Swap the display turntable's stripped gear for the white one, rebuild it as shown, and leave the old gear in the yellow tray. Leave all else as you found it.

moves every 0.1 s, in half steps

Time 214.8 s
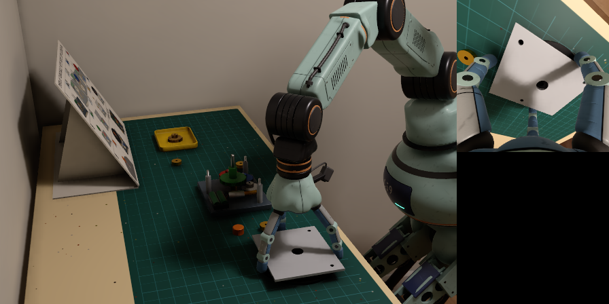C523 R523646488500600500523500403136t500429647i568539647m431539647e569558556

Rt500516503i473485505m527485506
Ri474487505
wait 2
Ri474490504m526491504
hold
R498496499
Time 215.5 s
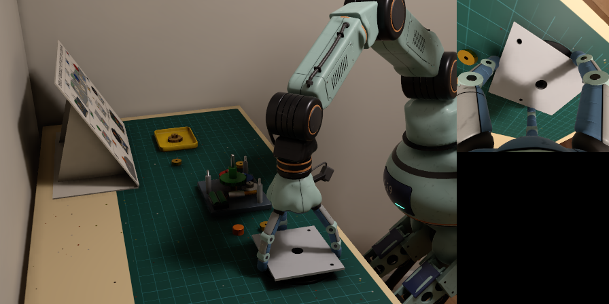C523 R523646488500600500523500403129t500434649i567535648m433535648e569558556

R498486499
R497468503
R495446512
R487432528
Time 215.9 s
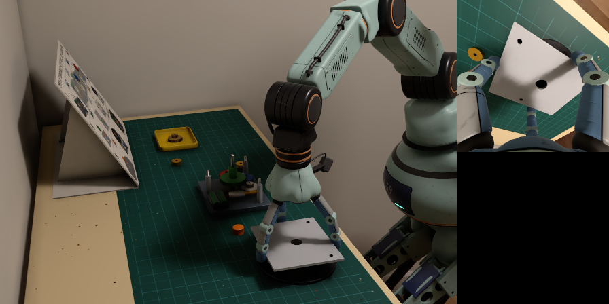C523 R522640489500600500523500403129t500434649i567535648m433535648e570555558

R477426551i473491504m526492504
R468434567
R464446579
R459456588
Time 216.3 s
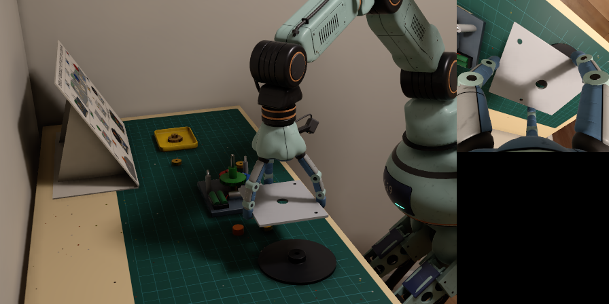C523 R516626503500600500523500403128t500435649i567535648m433535648e570545568

R458466592i473492504m527493504
R458474592
R457480594
R456486595t500509501i473493504
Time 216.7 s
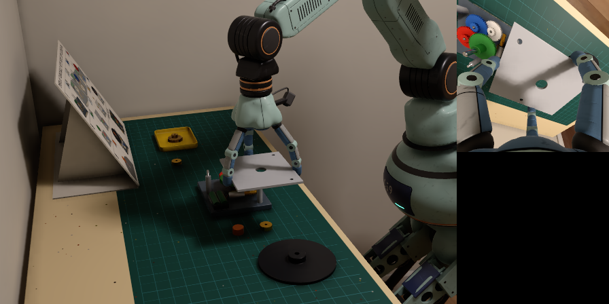C523 R507620523500600500523500403128t500435649i567535648m433535648e570538580

R457492597m527493504
R458498592i472493504
R459502591
R465510577500500500500
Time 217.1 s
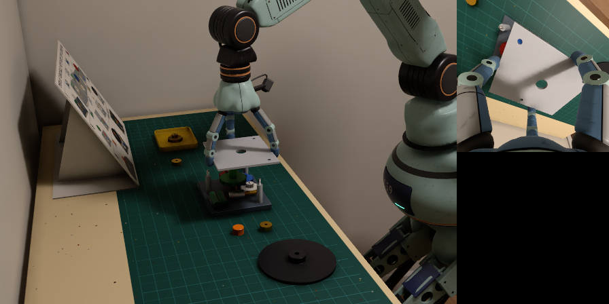C523 R498620544500600500523500403128t500435649i567535648m433535648e569535589

R474516557m527494504
R486516533i472493504
R494506511
R499500502
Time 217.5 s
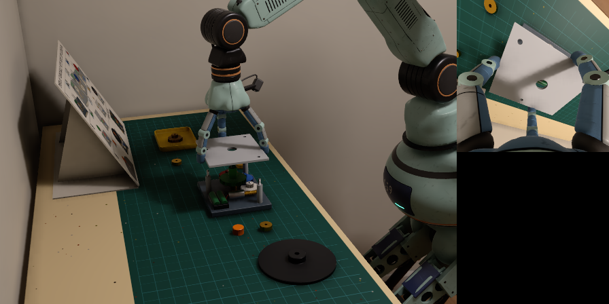C523 R495623552500600500523499403128t500435649i567535648m433536648e567535592

hold
hold
R502516501m528494504
R502534501500498500500i471494504
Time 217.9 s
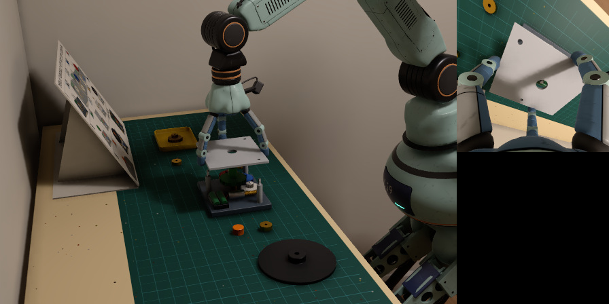C523 R495626552500600500523500403128t500435649i567535647m433536648e567535592

R500536500t500508500
R500528500
R500514500
Rt500507501
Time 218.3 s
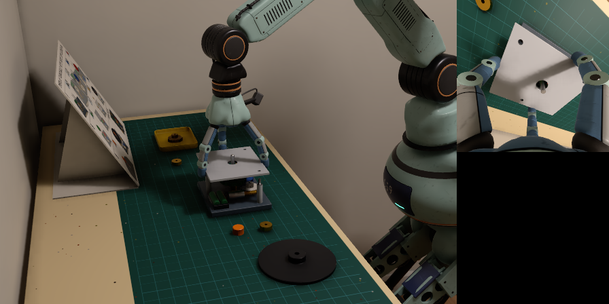C523 R495631552500600500524500403129t500436649i567536648m433536648e565536591

hold
hold
R502502501
R502506501
R500510500
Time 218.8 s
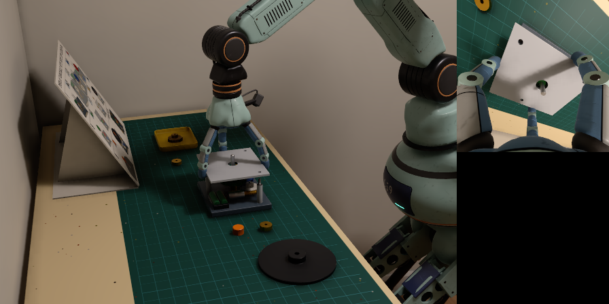C523 R495632552500600500524500403129t500436649i567536648m433536648e565537591

R500514500
R500514500t500506500m529494504
R500512500
hold
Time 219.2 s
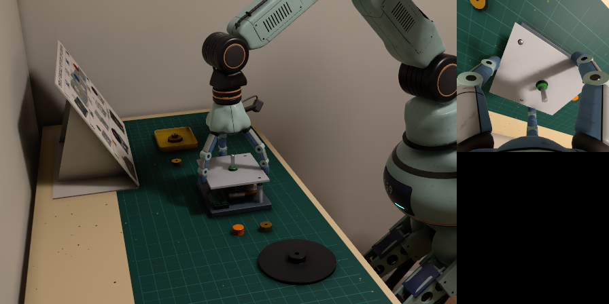C523 R495635552500600500524500403129t500435649i567536648m433536648e564537591

Rt500506501
hold
hold
R500506500
R500512500
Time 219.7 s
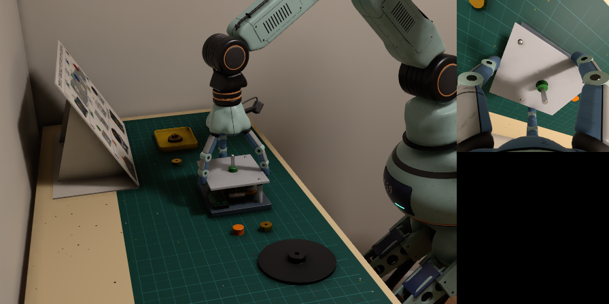C523 R495636552500600500524500403129t500435649i567536648m433536648e564538590

R500510500m529495504
R500508500t500504500i478495504m522496504
Rt500501500i493498502m507499502
Rt500499500i501500500m499500500
Rt500497500i503502500m497501500
Rt500495501i504503499m496502499
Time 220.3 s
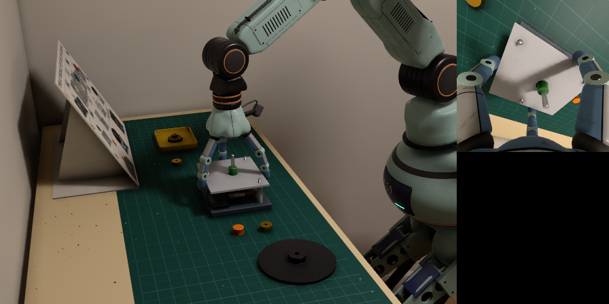C523 R495637552500600500524500403134t500434649i570537647m430537647e564538590

Rt500484497i508507495m492507495
Rt500484497i505505497m494506496
Rt500488496i502503498m498503498
Rt500494498
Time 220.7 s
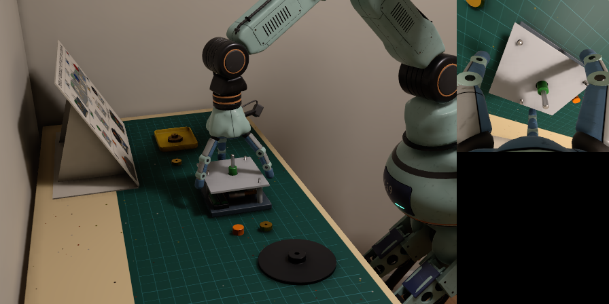C523 R495637552500600500524500403142t500417646i575543644m424543643e564538590

Rm502500501
hold
hold
hold
R497482503500496500500
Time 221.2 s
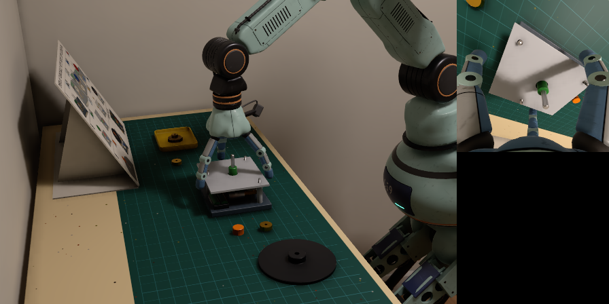C523 R495637552500600500524500403142t500414645i574542644m426543644e564538590

R492462509500490500500t500507501i497499502m505497502
R476456532500480500500t500514501i492496502m510494502
R456458554500468500500t500512501i492496502
R443472570500460500500i489494501m512493500
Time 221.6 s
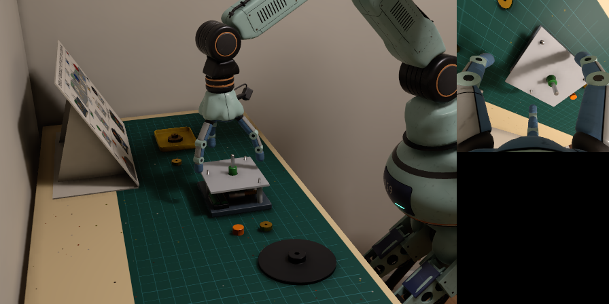C523 R490629559500600500538500408136t500426646i568539646m434538646e564537593

R438486576500454500500t500507500i488493500m511494500
R435498579500450500500t500506500i489494500m511494500
R435506579500450500500t500506500i489494500m511494500
R437514577500450500500t500505500i489493500m511494500
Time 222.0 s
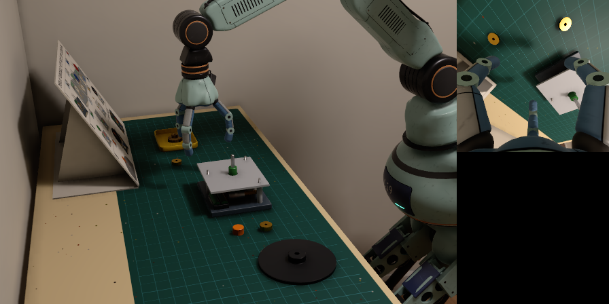C523 R476628576500600500568499427111t500434647i554532646m447531646e556542599

R438524576500450500500t500506500i489493500m511494500
R443536570502456501500t500508500i489493500m511493500
R451544563502462501500t500509500i489494500m510493500
R466546542499470502500t500509500i489494500m510494500
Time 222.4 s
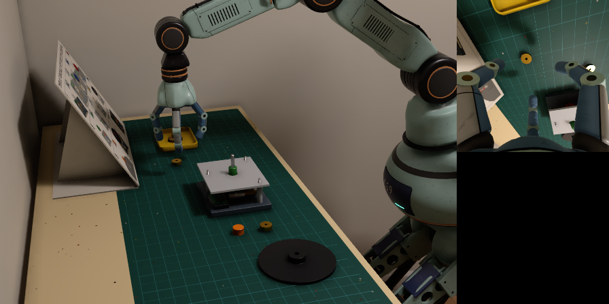C523 R464635592501600500589499454084t500443647i541524646m460523646e547551604

R482542522499480502500t500509500i490494500m510494500
R494524508t500509500i490494500m510494500
R499508502502498501500t500511500i490494500m510494500
Rt500512500i490494500m509495500
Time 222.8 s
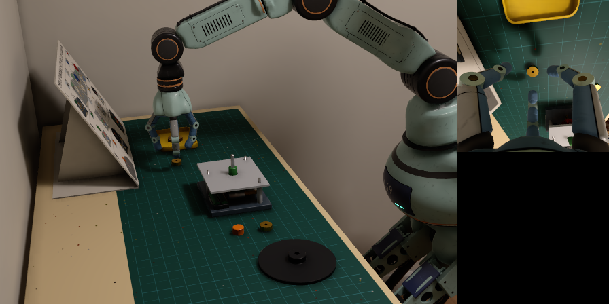C523 R462640594500600500593500462058t500455647i529517646m472516647e544555605

Rt500512500i496498500m504498500
Rt500512500i496498500m504498500
Rt500512500i497499500m502499500
Rt500502499i495497499m505497499
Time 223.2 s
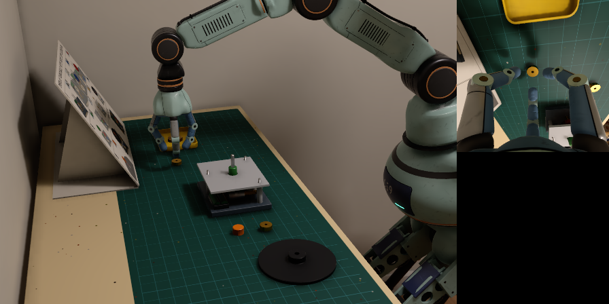C523 R462640594500600500593500462039t500470647i523513647m478513647e545554605

Rt500506498i488493496m511494496
Rt500503499i497498499m503498499
Rt500509498i493496497m507496497
R500510500t500498501i504502502m496502502
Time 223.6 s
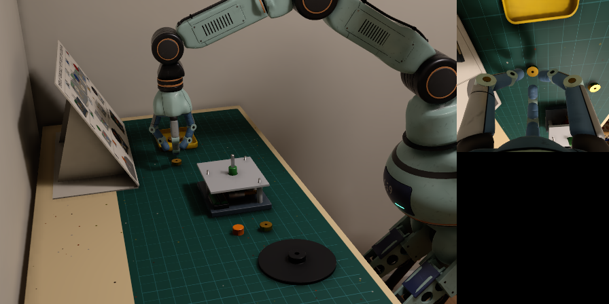C523 R462640594500600500593500462025t500476645i516509644m484509644e545554605

R501530498t500499501i506503502m494504502
R501538498t500498502
R498530499
R500522500t500504501i497498501m503498501
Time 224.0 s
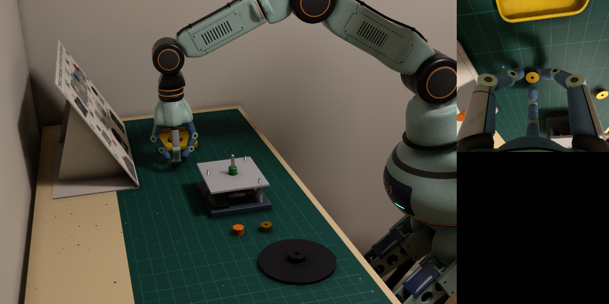C523 R462647594500600500593500462033t500475647i521512646m479512646e543556605

R500516500t500505500i497498500m503498500
R500508500t500506500i496498500m504497500
R500504500t500506500i495498500m505497500
Rt500505500i496498500
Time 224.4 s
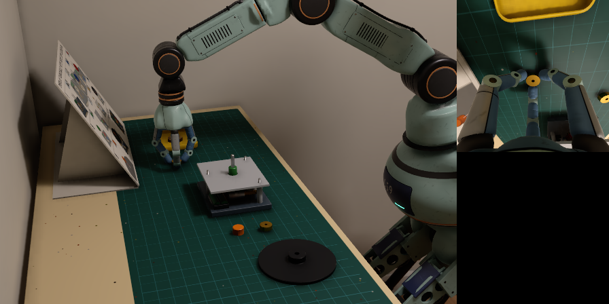C523 R462649594500600500593500462024t500480647i517510647m483510647e543557605

Rt500506500i498499500m502499500
Rt500504498i496497498m504498498
Rt500508496i490494495m510494495
Rt500512494i484491491m516491491
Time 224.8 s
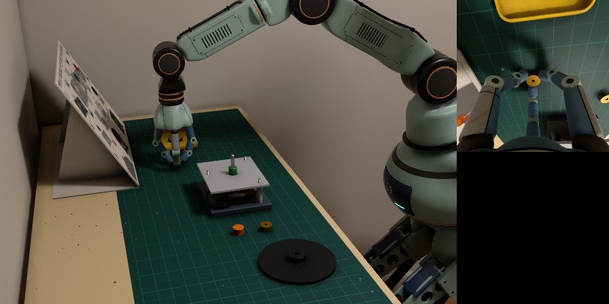C523 R462649594500600500593500462021t500482647i516510647m484509647e543557605

R501496498t500512494
R503480497500496500500
R508458484500490500500i486491492
R518440466500482500500t500511495
